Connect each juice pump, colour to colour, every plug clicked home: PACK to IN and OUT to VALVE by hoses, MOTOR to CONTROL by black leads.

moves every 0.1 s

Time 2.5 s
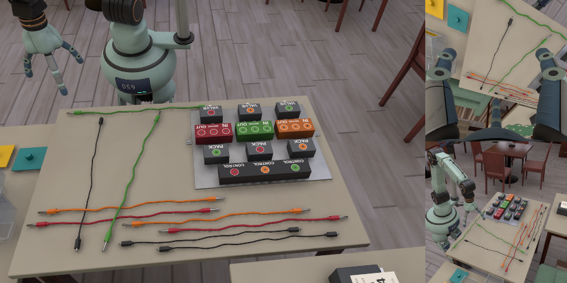C550 R391639432500600500600500498142t500418647i571541647m429541647e413551511

hold
B500501500
B500504500
B501508500
B501512500
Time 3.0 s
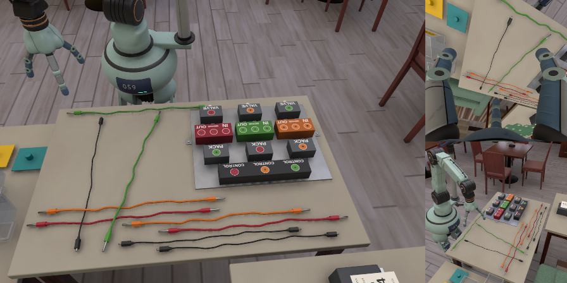C550 R392639431500600500600500498142t500418647i571541647m429541647e415551511

B502515500
B502519500
B502522500
B502525500
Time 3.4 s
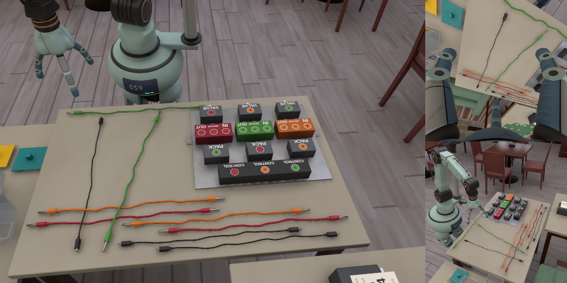C550 R400639430500600500600500498142t500418647i571541647m429541647e423551510

B503528500
B503531500
B503533500
B503535500
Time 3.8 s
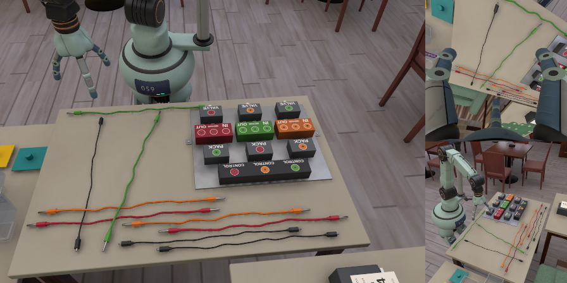C550 R414639429500600500600500498142t500418647i571541647m429541647e436551509

B504536501
B504537501
B504538500
B503538500
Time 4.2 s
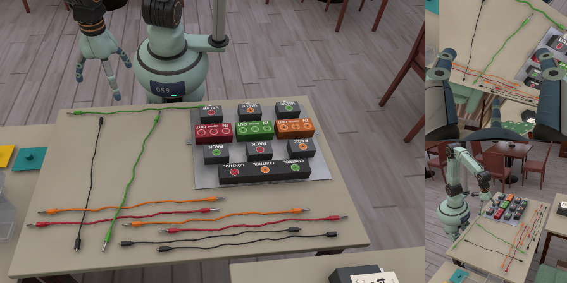C550 R430639427500600500600500498142t500418647i571541647m429541647e452551507

B503538500
B504537500
B504536500
B503535500
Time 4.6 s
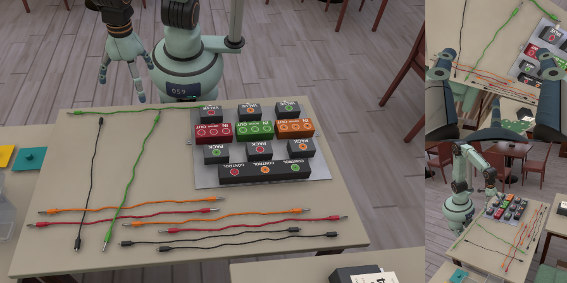C550 R447639425500600500600500498142t500418647i571541647m429541647e469551505

B503534500
B503532500
B503530500
B503527500
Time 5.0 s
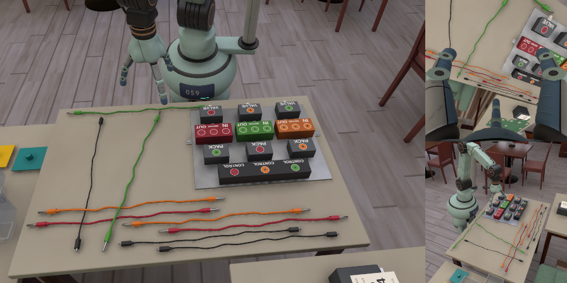C550 R461639423500600500600500498142t500418647i571541647m429541647e483551503

B503524500
B502521500
B501518500
B501514500
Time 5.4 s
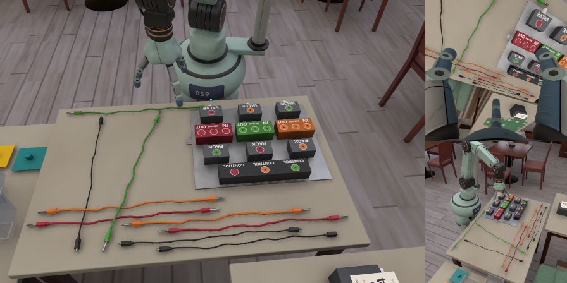C550 R471639422500600500600500498142t500418647i571541647m429541647e493551502

B501510500
B501506500
hold
hold
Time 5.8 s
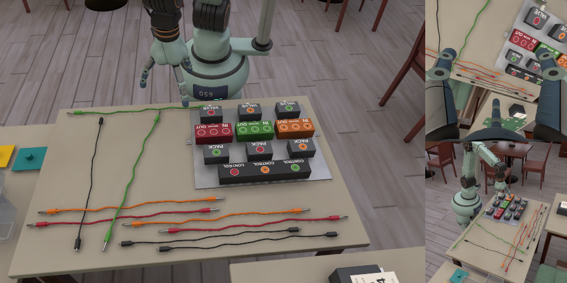C550 R474639421500600500600500498142t500418647i571541647m429541647e496551501

hold
R497505493498505498500t500511500i491495500m509495500
R495510486496510496500t500512500i490494500m510494500
R493512483493515495500t500510499i491495499m509495499
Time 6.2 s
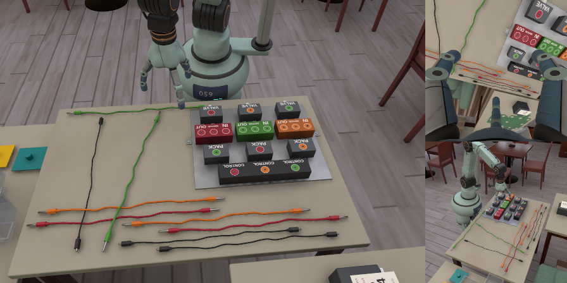C550 R473641418503600497599497491129t500427647i563536647m437536647e495552499

R492512483490520493500t500507499i491495499m509495499
R492513483488524492500t500506500i490494500m510494500
R492515481488527491500t500506500i489494500m511494500
R492515479489528490500t500506500i489494500m511494500
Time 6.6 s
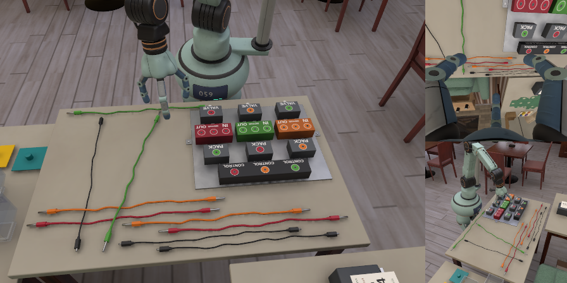C550 R469647410511597479589481459106t500436647i551530647m449530647e493553497

R492516479489528490500t500507500i490494500m510494500
R492515479489529491500t500508500i490494500m510494500
R492516479490529490500t500508500i490494500m510494500
R492516478491529490500t500509500i490494500m510494500
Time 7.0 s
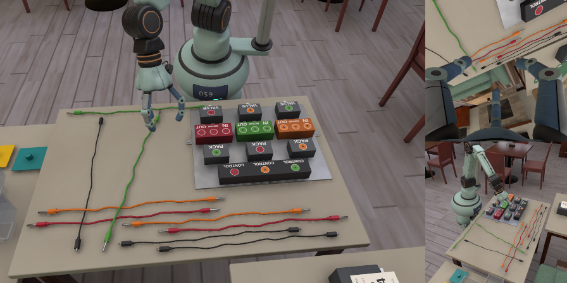C550 R466653401512591461564463433084t500444647i541523647m459523647e490554494

R492516477491529491500t500509500i490494500m510494500
R493517478491529491500t500511500i490494500m510494500
R493517477491529491500t500512500i489494500m511494500
R492517476492529491500t500512500i489494500m511494500
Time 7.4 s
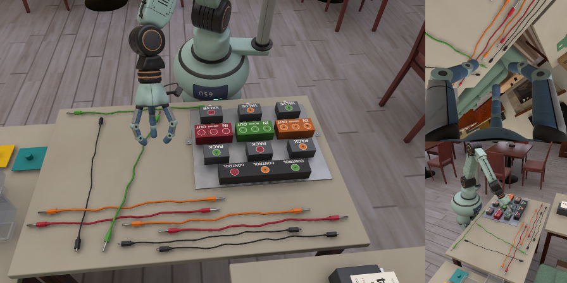C550 R462661389502583445518445418053t500459647i527516647m473515647e488557487

R492517476492529491500t500512500i489494500m511494500
R493517475492530492500t500512500i495497500m505497500
R493517474492530492500t500512500i495497500m505497500
R494517473492530493500t500512500
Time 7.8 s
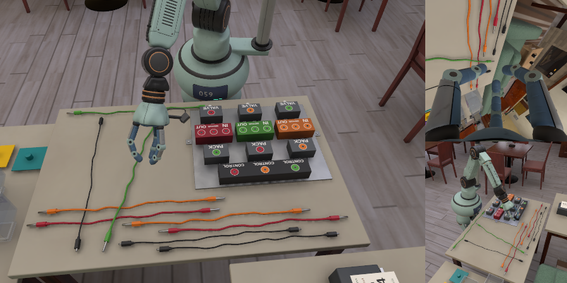C550 R458668378486577438474437427029t500474647i518510647m482510647e487562478

R494517473492530493500t500508497i487492494m513492494
R494517473491530493500t500504500i499499500m501499500
R494515473491530494500t500509496i489494494m511494494
R494515472491530495500t500518491i480489486m520489486
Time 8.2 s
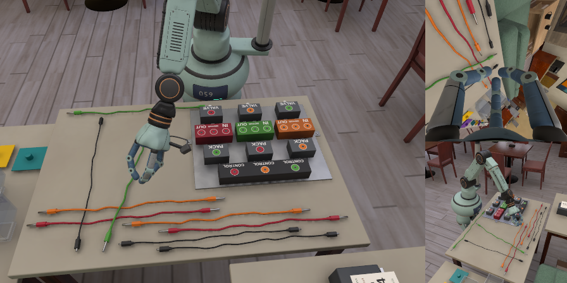C550 R454676367466572440439434456011t500484645i510506644m489506644e489571465

R494516473490529495500t500498501i505503502m495503502
R494516473489529495500
R493516473488529495500
R494516474488529495500t500497502
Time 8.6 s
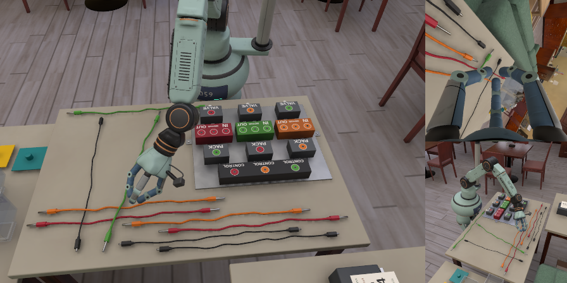C550 R451682357449568448423436492014t500484645i513507645m487507645e491584452

R494515475487529495500
R494515476487528495500
R494515477486527495500
R494515480486525495500
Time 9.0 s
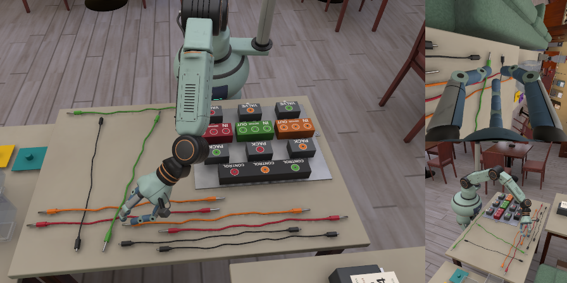C550 R447690346433565463426448543019t500482647i515509646m485509646e494602441

R495514483488522495500
R496514487490517496500
R497515489493512497500
R498516493496506499500
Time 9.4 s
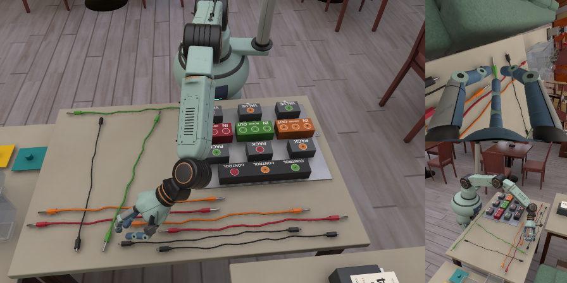C550 R445696340429565473439461568019t500482647i515509646m485509646e494618435

R499515496
R499508498
hold
hold
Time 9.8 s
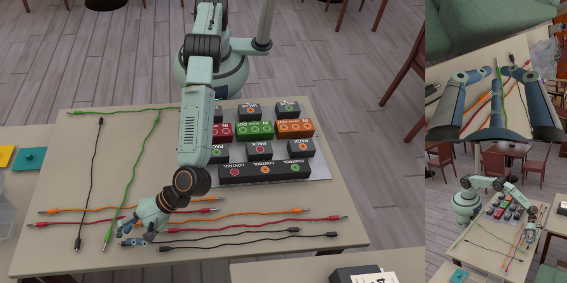C550 R444700339428564473440461570019t500482647i515509646m485509646e494623434

hold
R507502501
R513504503
R516504503500501500500
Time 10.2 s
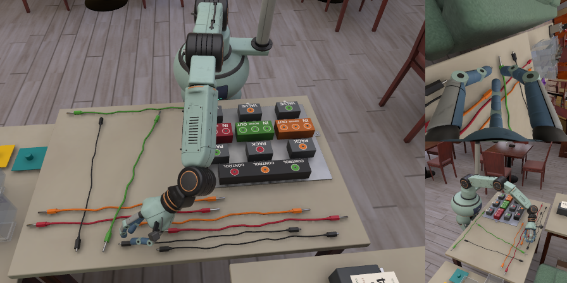C550 R448701340428564473439461570019t500482647i515509646m485509646e495622434

R514504503
R509505502
R503504500
R500504500
